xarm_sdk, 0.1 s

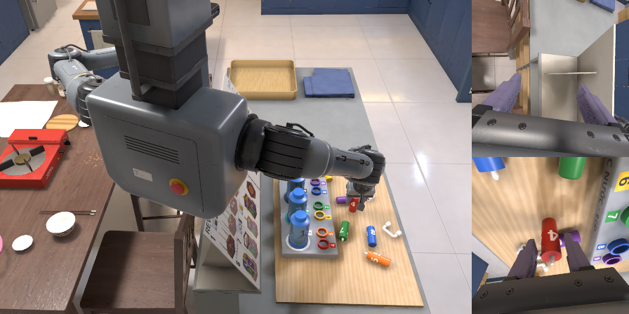R 599 -368 77, 32 13 -94, -38 92 0, 46. L 609 327 389, 52 -22 -83, 19 -91 36, 94. Base. Camera -638 -470 1304, 68 34 -65, 43 -90 -2
right.set_servo_cartesian([599.1, -368.0, 77.2, -179.8, 20.2, -157.3])
right.set_gripper_position(420)
left.set_servo_cartesian([609.2, 326.9, 388.6, 156.4, -25.7, 22.7])
left.set_gripper_position(850)
base.move(0.0, 0.0, 0.0)

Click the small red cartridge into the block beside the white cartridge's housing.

right.set_servo_cartesian([599.0, -368.3, 76.3, -179.7, 20.1, -157.3])
right.set_gripper_position(58)
left.set_servo_cartesian([609.2, 327.0, 388.6, 156.4, -25.7, 22.7])
base.move(0.1, 0.0, 0.0)
